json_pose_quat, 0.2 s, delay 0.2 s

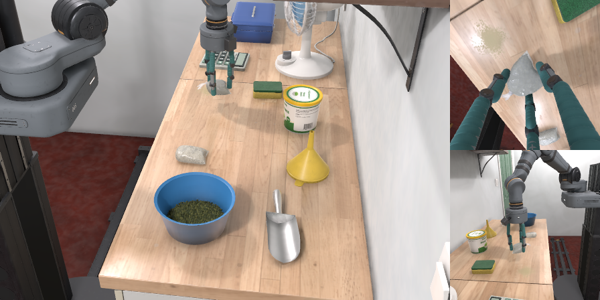R 431 439 74, 1 1 -100, 95 30 1, 59. Camera 622 -1027 881, -9 81 -58, 99 11 0
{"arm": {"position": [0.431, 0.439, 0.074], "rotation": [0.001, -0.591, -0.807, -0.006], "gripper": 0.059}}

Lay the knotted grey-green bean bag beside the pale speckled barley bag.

{"arm": {"position": [0.415, 0.334, 0.074], "rotation": [0.002, -0.648, -0.762, 0.000], "gripper": 0.057}}
